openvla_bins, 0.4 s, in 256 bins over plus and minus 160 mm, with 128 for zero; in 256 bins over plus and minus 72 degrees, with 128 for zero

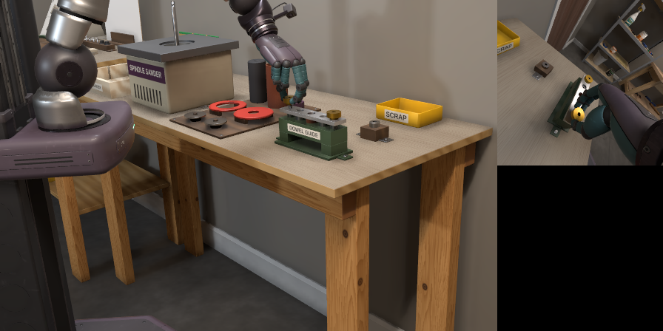R 90 -149 1313, 6 94 34, 61 23 -75, 22, tips 16 28 124, 23 65 125, 6 66 124, -10 41 57, -21 41 52. Base. Camera 421, -6 -94 -34

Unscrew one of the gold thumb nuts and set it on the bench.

128 119 126 128 128 128 19 128 128 128 128 128 128 128 128 128 127 129 127 128 129 127 128 128 128
